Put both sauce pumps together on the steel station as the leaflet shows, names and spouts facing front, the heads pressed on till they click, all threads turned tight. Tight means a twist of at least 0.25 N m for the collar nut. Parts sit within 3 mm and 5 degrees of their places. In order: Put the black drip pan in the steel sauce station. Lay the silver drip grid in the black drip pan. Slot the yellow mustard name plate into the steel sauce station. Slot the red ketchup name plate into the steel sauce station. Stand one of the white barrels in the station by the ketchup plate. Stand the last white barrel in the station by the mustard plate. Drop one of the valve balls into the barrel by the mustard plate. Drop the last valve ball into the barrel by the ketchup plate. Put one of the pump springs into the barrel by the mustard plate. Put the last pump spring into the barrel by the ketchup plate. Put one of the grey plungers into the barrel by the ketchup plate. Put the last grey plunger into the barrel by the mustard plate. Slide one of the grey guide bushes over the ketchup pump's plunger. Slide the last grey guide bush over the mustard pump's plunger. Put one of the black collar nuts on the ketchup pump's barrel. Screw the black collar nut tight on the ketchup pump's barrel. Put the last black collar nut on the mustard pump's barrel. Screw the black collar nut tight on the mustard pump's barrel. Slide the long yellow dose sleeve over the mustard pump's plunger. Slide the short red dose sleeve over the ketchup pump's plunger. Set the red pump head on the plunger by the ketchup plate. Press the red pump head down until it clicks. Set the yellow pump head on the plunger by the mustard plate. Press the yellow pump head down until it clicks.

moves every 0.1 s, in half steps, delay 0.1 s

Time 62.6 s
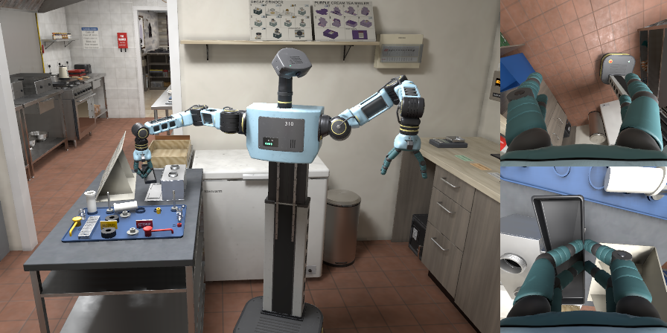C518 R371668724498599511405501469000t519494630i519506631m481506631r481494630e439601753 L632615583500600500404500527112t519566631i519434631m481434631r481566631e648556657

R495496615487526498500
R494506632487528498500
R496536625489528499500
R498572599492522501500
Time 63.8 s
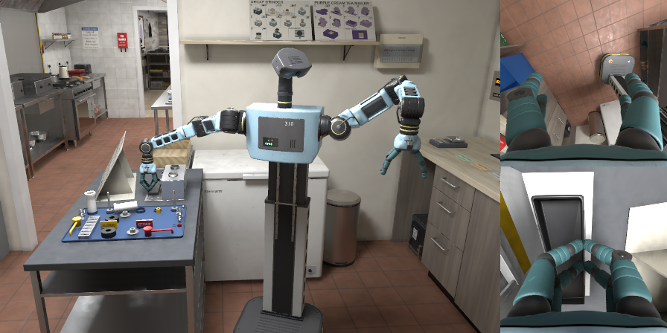C518 R370696752500600501400500490000t519494630i519506631m481506631r481494630e442615752 L632615583500600500404500527112t519566631i519434631m481434631r481566631e648556657

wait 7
Rt500525485m500461465r500538465
R499500498
hold
hold
R502498499
hold
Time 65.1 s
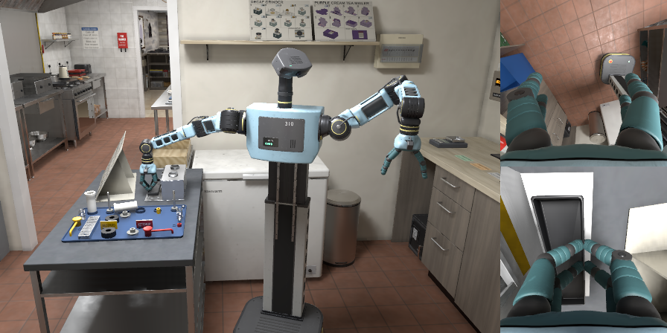C518 R370696752500600501400500490000t519494630i519506631m481506630r481494630e442615752 L632615583500600500404500527112t519566631i519434631m481434631r481566631e648556657

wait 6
R504504501
R507510502
R508514504
R505514503
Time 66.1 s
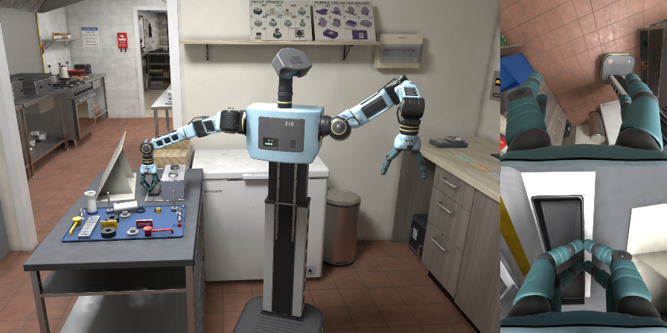C518 R371697752500600501400500490000t519494630i519506631m481506630r481494630e442615752 L632615583500600500404500527112t519566631i519434631m481434631r481566631e648556657

R503512501
R502508499
R501506497
R503504495
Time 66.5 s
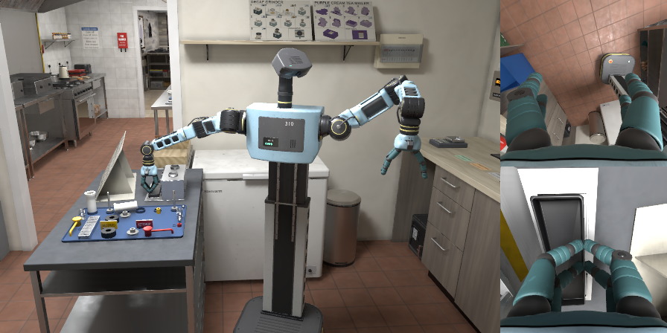C518 R371699752500600501400500490000t519494630i519506631m481506630r481494630e442616752 L632615583500600500404500527112t519566631i519434631m481434631r481566631e648556657

hold
R501502496498502501500
R497502499
R494500500
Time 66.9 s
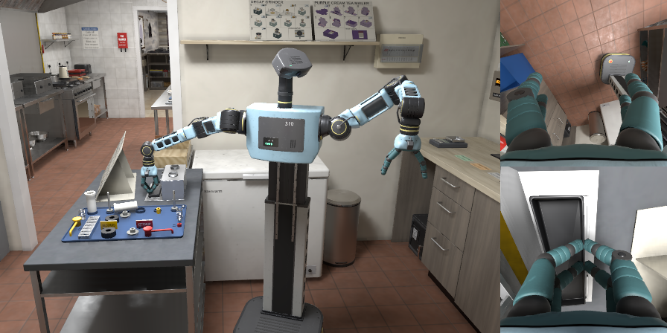C518 R371699751500600500400500491000t519494630i519506631m481506631r481494630e442616752 L632615583500600500404500527112t519566631i519434631m481434631r481566631e648556657

R491500499
R489500499
R494502500
hold
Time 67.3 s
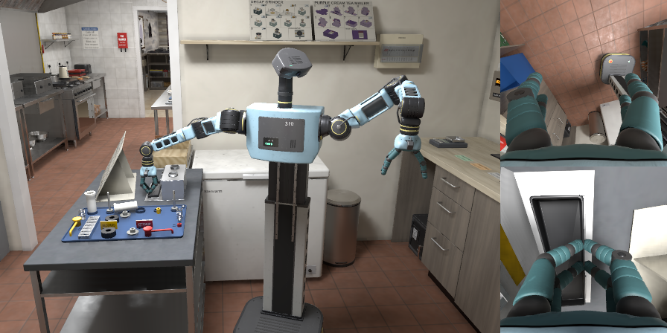C518 R370700751500600500400500491000t519494630i519506631m481506630r481494630e441617751 L633615583500600500404500527112t519566631i519434631m481434631r481566631e648556657

R501502502
R503504501
hold
hold
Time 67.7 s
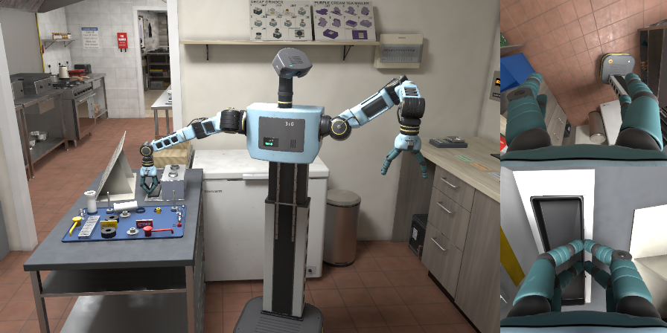C518 R370700751500600500400500491000t519494630i519506631m481506630r481494630e441617751 L633615583500600500404500527112t519566631i519434631m481434631r481566631e648556657

hold
Rt500519490i500468477m500467475r500532476
Rt500507497i500488494m500487494r500512494
Rt500499500i500501500m500501500r500499500
Rt500497500i500503500m500503500r500497500
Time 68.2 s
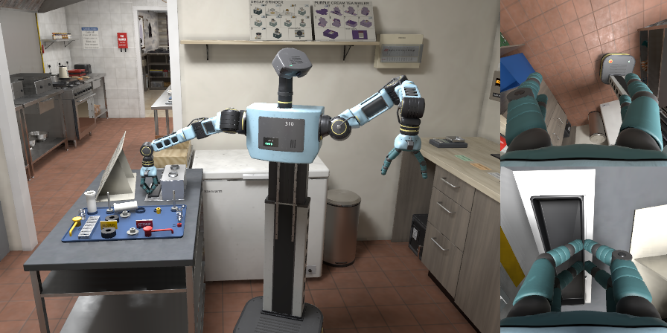C518 R370700751499600500400499491000t519493630i519507631m481507631r481493630e442617751 L633615583500600500404500527112t519566631i519434631m481434631r481566631e648556657

Rt500495500i500505500m500505500r500495500
Rt500493500i500508500m500507500r500493500
Rt500493501
Rt500493501i500504500r500494501
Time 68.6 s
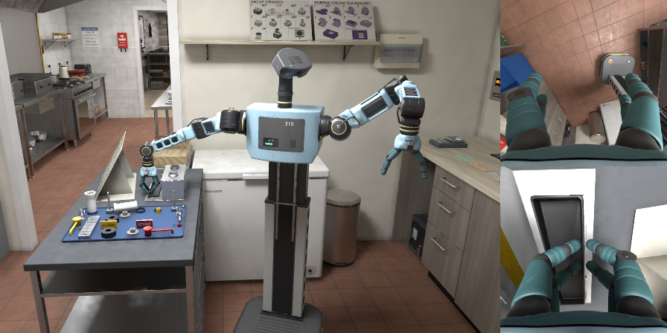C518 R370700752500600500400500491009t519488630i519513631m481513631r481488630e442617751 L632615583500600500404500527112t519566631i519434631m481434631r481566631e648556657

hold
Rt500495501r500498501
hold
Rt500501500i500496499m500496499r500503499
Rt500507498i500489496m500489496r500510496
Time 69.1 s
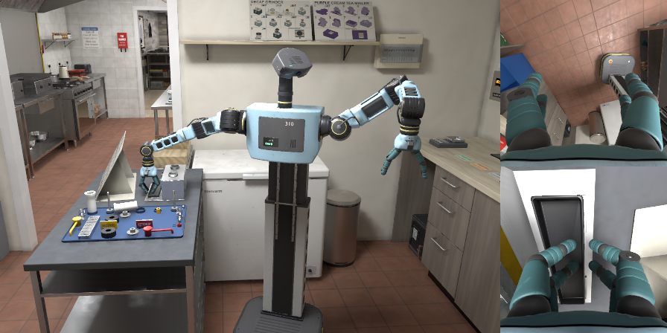C518 R370700751500600500400500491017t519482631i519515631m481515631r481485631e442617751 L633615583500600500404500527112t519566631i519434631m481434631r481566631e648556657

Rt500513495i500482492m500482492r500518492
Rt500501501i500503501m500503501r500498501
Rt500496502i500509503m500508503r500493503
Rt500494502i500511503m500510503r500492503
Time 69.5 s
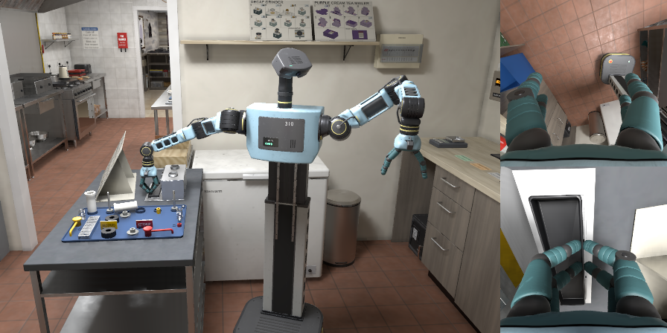C518 R370700752500600500400500491003t519489630i519508629m481509629r481490629e442617751 L632615583500600500404500527112t519566631i519434631m481434631r481566631e648556657

Rt500495502i500505502m500505502
R502496499t500491501i500507500m500507500r500492501
R502466499t500478500i500517500m500517500r500478500
R500432500500498500500t500471499i500520500m500520500r500478500
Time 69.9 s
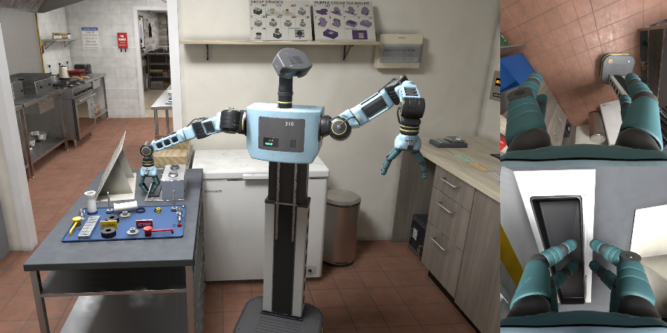C518 R371700751500600500400500491020t519481632i519518631m481518631r481482631e442617751 L633615583500600500404500527112t519566631i519434631m481434631r481566631e648556657

R501394496500494500500t500484499r500484500
R500378485500486500500t500496500r500494500
R497390459501462497500t500504501
R493416433501436496500t500503501
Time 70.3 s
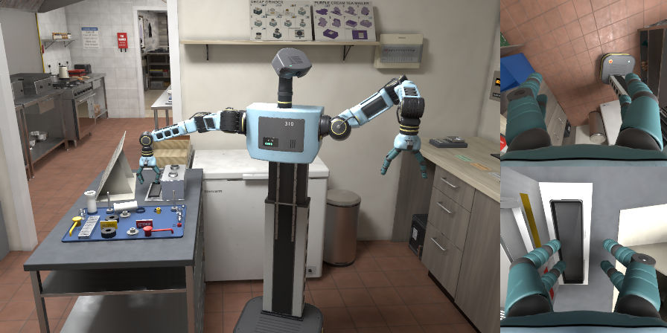C518 R370684750499600500401499487058t519461631i519535631m481535631r481464631e444610755 L632615583500600500404500527112t519566631i519434631m481434631r481566631e648556657

R490448411501418496500t500502500
R489470401501408496500
R490484398503404495500
R490488398503404497500e462494474
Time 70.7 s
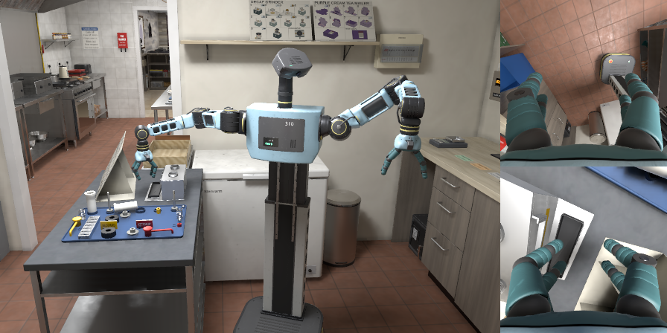C518 R369675737501600501416502445056t519464631i519536631m481536631r481464631e442605754 L632615583500600500404500527112t519566631i519434631m481434631r481566631e648556657

R491488400503404497500e464496472
R491488400501406497500e463496470
R493488399501404497500e462494468
R493490399504406499500e459494463
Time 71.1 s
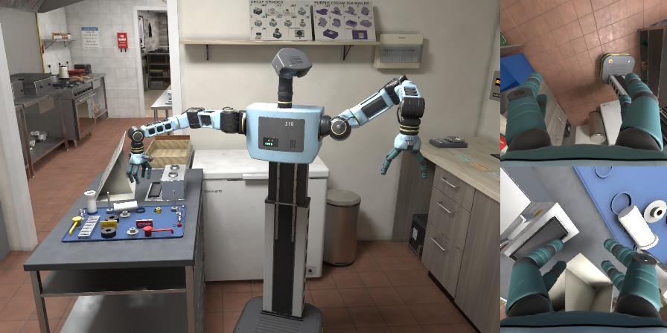C518 R367673720501600504457504410056t519464631i519536631m481536631r481464631e436604750 L632615583500600500404500527112t519566631i519434631m481434631r481566631e648556657

R491490400504404499500
R491490400504406501500
R493490406503408501500
R493490414503416501500
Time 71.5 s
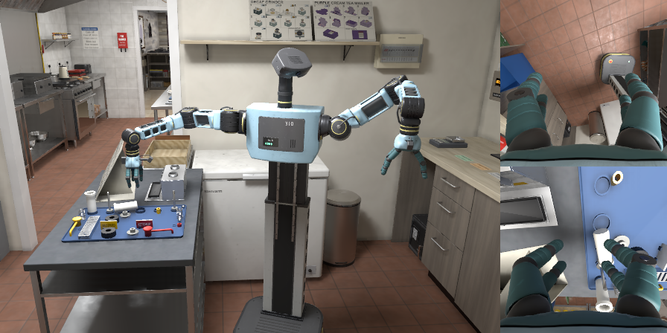C518 R365672704499600507509507401056t519464631i519536631m481536631r481464631e429602744 L632615582500600500404500527112t519566631i519434631m481434631r481566631e648556657

R498492440500442500500
R498494467500468500500
R501498489
hold
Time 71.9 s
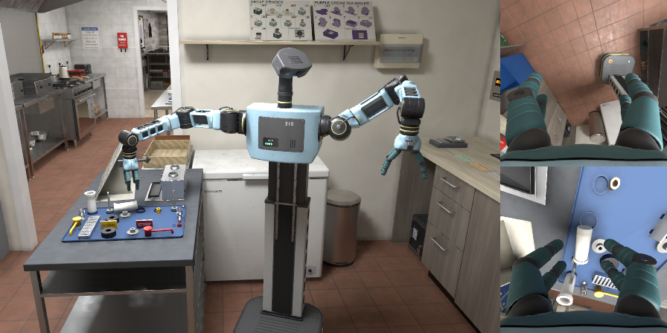C518 R365671694497600507540507409056t519464631i519536631m481536631r481464631e425601739 L632615582500600500404500527112t519566631i519434631m481434631r481566631e648556657

hold
hold
hold
B501499500
B506493500
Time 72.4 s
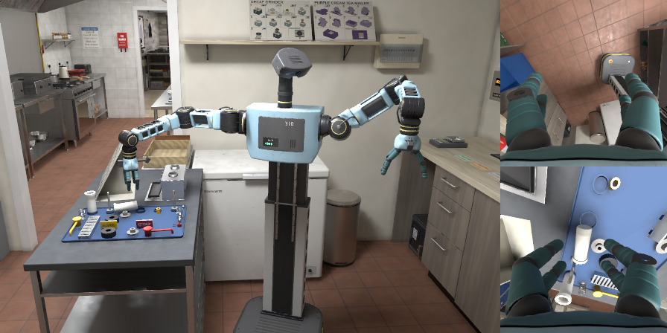C518 R365671694497600507541507409056t519464631i519536631m481536631r481464631e424601738 L632615582500600500404500527112t519566631i519434631m481434631r481566631e648556657

B516482500
R496502499 B526470500
B531464500
B530465500
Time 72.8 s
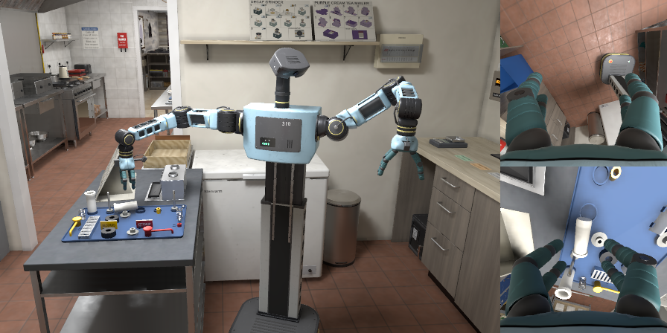C518 R359669691496600506541507409056t519464631i519536631m481536631r481464631e416601735 L627615580499600500404499527112t519566631i519434631m481434631r481566631e640556653

B523473500
B513485500
hold
hold
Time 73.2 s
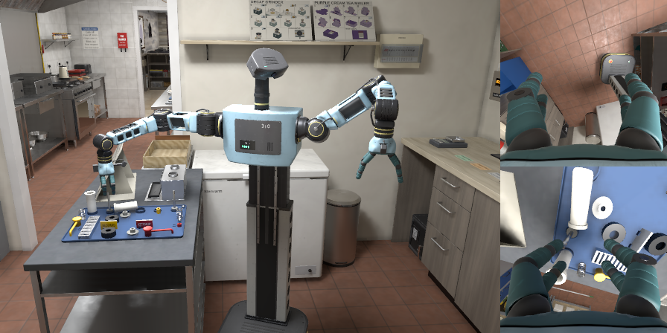C518 R341672683498600507541507409056t519464631i519536631m481536631r481464631e403601729 L608615571501600501404501527112t519566631i519434631m481434631r481566631e626556647

hold
hold
hold
hold
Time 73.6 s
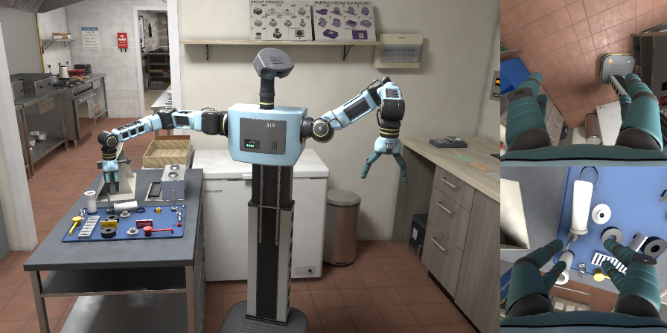C518 R344670685496600506541507409056t519464631i519536631m481536631r481464631e403601728 L613615573500600500404500527112t519566631i519434631m481434631r481566631e626556647

hold
hold
hold
hold
